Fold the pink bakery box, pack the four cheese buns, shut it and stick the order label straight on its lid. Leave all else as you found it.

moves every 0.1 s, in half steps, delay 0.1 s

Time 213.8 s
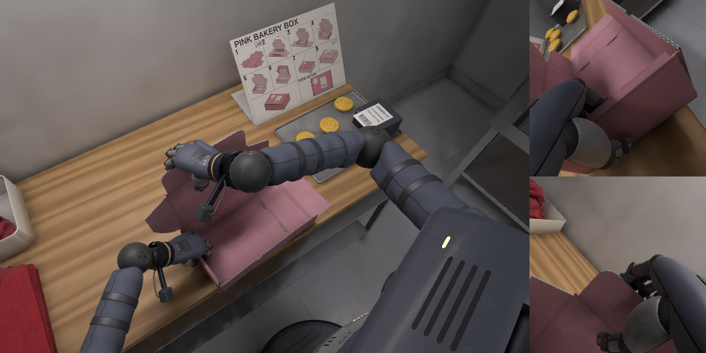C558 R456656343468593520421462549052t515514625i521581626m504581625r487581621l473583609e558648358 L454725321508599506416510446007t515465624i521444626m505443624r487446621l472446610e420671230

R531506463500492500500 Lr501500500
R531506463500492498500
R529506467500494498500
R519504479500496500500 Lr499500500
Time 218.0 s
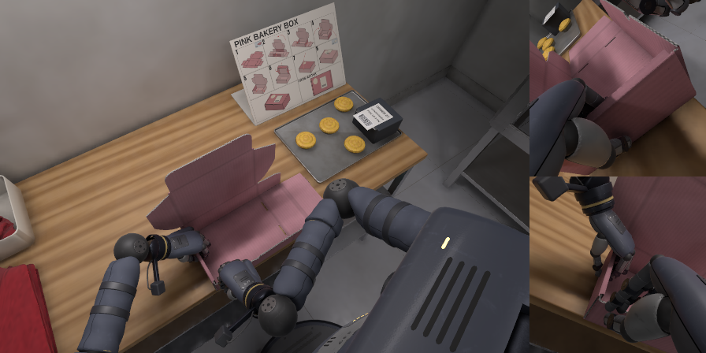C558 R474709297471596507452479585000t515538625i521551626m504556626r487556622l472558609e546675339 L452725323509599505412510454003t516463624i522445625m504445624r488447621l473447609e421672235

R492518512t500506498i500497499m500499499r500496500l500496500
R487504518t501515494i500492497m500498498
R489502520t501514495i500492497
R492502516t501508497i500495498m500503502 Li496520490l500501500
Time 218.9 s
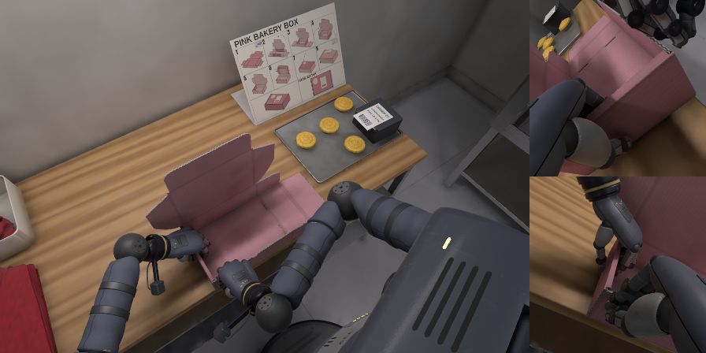C558 R472713300471595507451479585000t515541625i521551626m504548623r487551622l473553609e547675339 L452725323508600505412510454003t515463624i520445625m505445624r488447621l473447609e421672235

hold
Li500518492m500505498
Ri500497499
hold
Rt500505498
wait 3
R500500504
R500490502500490498500
R502478500500480496500e505472524
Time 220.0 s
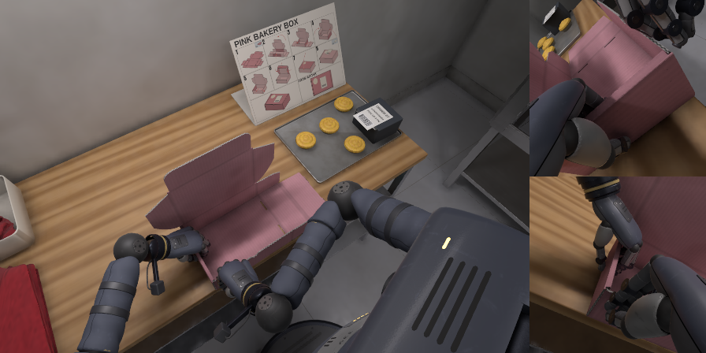C558 R472712300472596507449479584000t515541624i521551626m505549624r487551622l473553609e548675340 L452725323508600505412510454003t514463624i519444625m505445624r488447621l473447609e421672235

R500470504498472494500
R498470506498466494500
R494474508500458494500
R492480508504452492500
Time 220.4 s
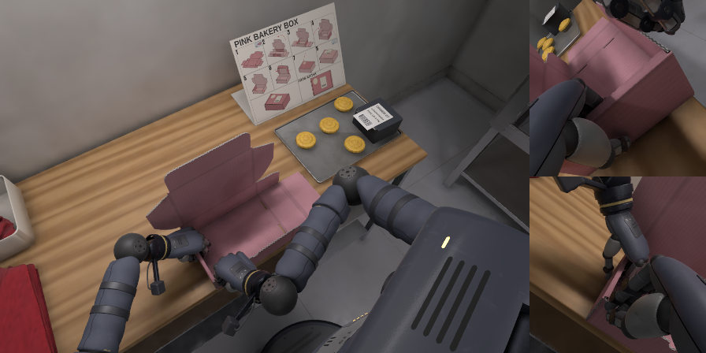C558 R472707301474597501432482571000t515542624i521551626m504551625r487551622l473553609e550669346 L452725323509599505412510454003t514463624i519444625m505445624r488447621l473447609e421672235

R490486506508444490500e525440543
R490492504510436490500e523432541 Lt502474489m500506497l500501500
R490498506512432490500e521432535
R488498506512430490500e513432526
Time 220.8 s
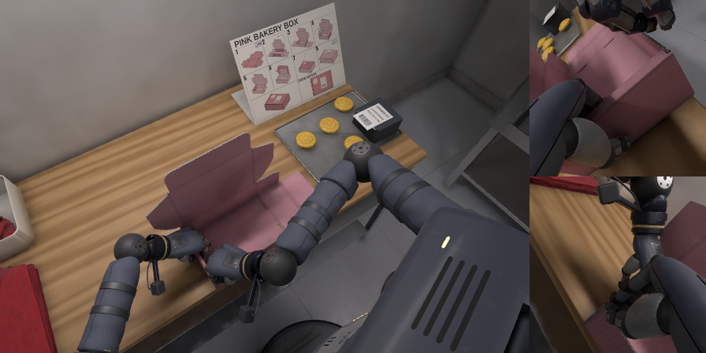C558 R470704302483599498405484528000t515542624i521551626m504551625r487551622l473553609e556653356 L452725323509599505412510454003t515463624i519444625m504445624r488447621l472447609e421672235

R488498504512430490500e501424520
R488498504512432490500e488416512
R488500504512432490500
R488498504512432490500
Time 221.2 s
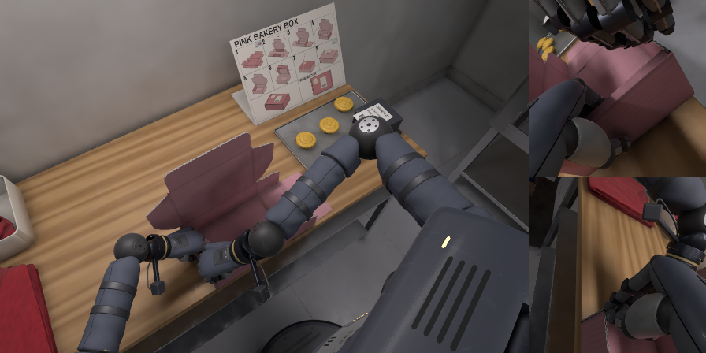C558 R467704303491600501403491476000t515542624i521551626m504551625r487551622l473553609e554635359 L452725323509600505412510454003t515463624i519444625m504445624r488447621l472447609e421672235

R490498504512440490500
R490496504510448492500
R490500506508456494500e478480487
R488510514504470496500e494534500
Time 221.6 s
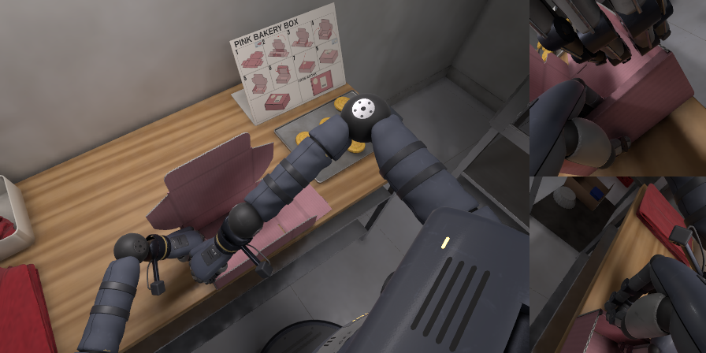C558 R465704304495600507420500440000t514542624i521551626m504551625r487551622l473553609e547621355 L452725323509599505412510454003t515463624i519444625m504445624r488447621l472447609e421672235

R490518516502482498500
R494512512
hold
hold
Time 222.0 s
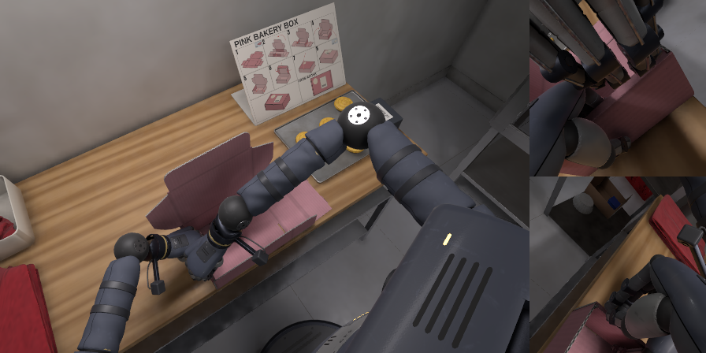C558 R463706307495600507425501434000t514542624i521551626m504551625r487551622l473553609e547627355 L452725323509600505412510454003t515463624i519444625m504445624r488447621l472448609e421671235

hold
R504500502
R506502504i500498499
R506508504
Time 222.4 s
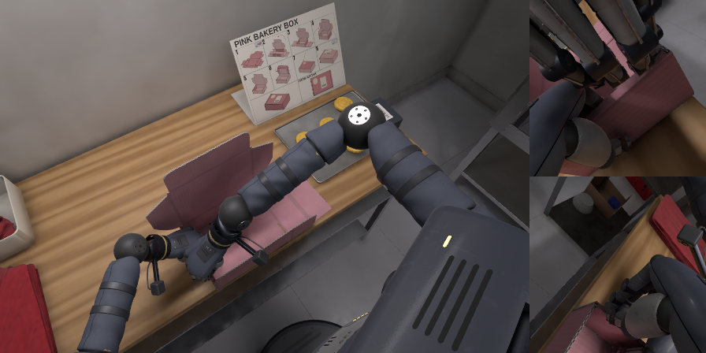C558 R464706307495600507425501434000t515542624i521551626m504551625r487551622l473553609e547627356 L452725323509599505412510454003t515463624i519444625m504445624r488447621l472448609e421671235

R502516500
R500520500 L500500502
R500526502 L498502502
R502534504i500495499r500496500l500498500 L498502504
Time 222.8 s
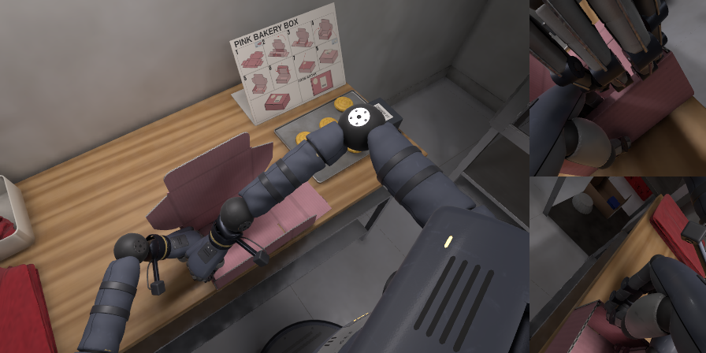C558 R463708307494600507425500434000t514542624i522551625m505550624r487551622l473553609e547629356 L452725323509599505412510454003t515463624i519444625m504445624r488447621l472448609e421671235

R504540508t501507497i499494498m500501500l500496500
R504542508i499494498 L496504504
R506540508502498494500t501509497
hold
